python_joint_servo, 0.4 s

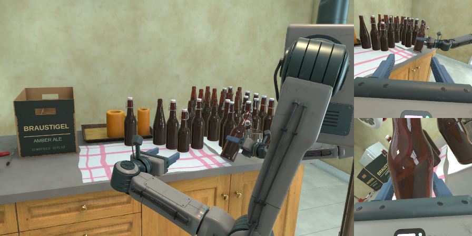R joints -38 25 117 -89 -36 -31, 393 -433 123, 93 -37 0, -30 -75 -59, 67. L joints 9 4 97 96 -94 106, 489 60 211, -9 -100 0, -100 9 0, 72. Torso joints 940. Camera 56 893 577, 42 -87 -25, -90 -44 3
right.servo_j([-0.664, 0.442, 2.036, -1.558, -0.622, -0.533])
right.gripper.move(0.067)
left.servo_j([0.158, 0.076, 1.700, 1.671, -1.646, 1.856])
left.gripper.move(0.072)
torso.move(0.940)

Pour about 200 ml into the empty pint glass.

right.servo_j([-0.647, 0.397, 2.053, -1.549, -0.598, -0.248])
right.gripper.move(0.056)
left.servo_j([0.157, 0.077, 1.701, 1.672, -1.646, 1.856])
